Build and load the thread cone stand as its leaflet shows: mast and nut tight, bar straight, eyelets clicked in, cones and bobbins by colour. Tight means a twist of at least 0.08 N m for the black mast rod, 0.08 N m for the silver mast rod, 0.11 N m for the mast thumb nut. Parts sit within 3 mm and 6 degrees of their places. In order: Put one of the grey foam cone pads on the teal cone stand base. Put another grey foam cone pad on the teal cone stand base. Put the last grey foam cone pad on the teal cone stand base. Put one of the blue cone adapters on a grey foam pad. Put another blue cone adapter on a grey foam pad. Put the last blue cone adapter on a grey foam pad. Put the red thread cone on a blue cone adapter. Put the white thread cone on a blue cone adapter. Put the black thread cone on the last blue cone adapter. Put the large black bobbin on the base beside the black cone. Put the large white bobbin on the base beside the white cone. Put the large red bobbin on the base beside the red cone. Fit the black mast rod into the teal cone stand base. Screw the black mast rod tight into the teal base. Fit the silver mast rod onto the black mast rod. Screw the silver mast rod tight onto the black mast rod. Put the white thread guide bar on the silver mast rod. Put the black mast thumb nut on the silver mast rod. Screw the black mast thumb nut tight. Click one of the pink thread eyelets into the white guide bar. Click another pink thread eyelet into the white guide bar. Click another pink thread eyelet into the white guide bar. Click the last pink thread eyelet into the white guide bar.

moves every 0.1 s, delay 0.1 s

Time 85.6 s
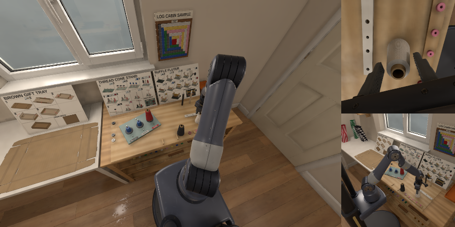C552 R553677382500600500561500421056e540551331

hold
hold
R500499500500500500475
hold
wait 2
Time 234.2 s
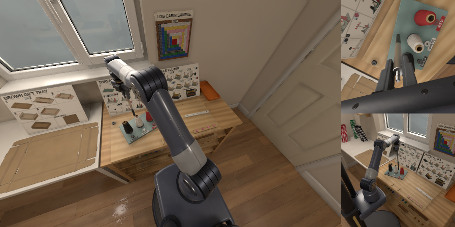C552 R427632387501600499584499446015e480557323

R501499499500549501500
R501499500500549501500
R501499500500550501500
R501499499500546501500
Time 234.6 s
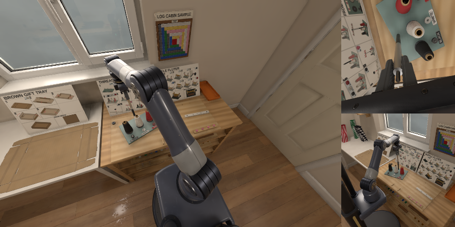C552 R427632387501600499535499406015e480557323

R501499499501528500500
R501499500501511500500
hold
hold
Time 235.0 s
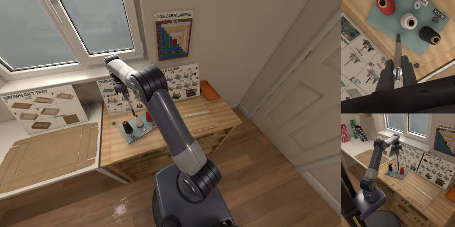C552 R427632387501600500492500400015e480557323

R501499499500507501500
R501499499500513501500
R501499500500509500500
hold
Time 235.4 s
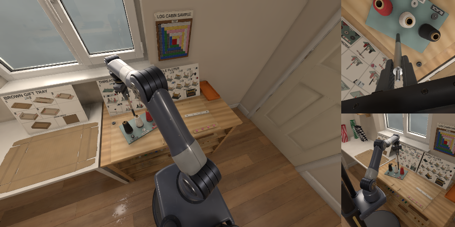C552 R427632387500600499482499402015e480557323

R502499499501501500500
hold
hold
R501499500500501500513
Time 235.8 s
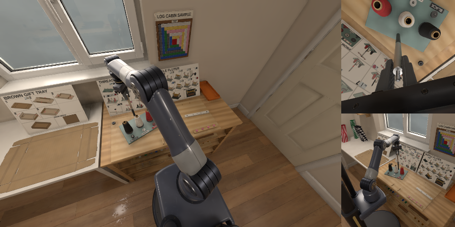C552 R427632387500600500480500402015e480557323

hold
hold
hold
hold
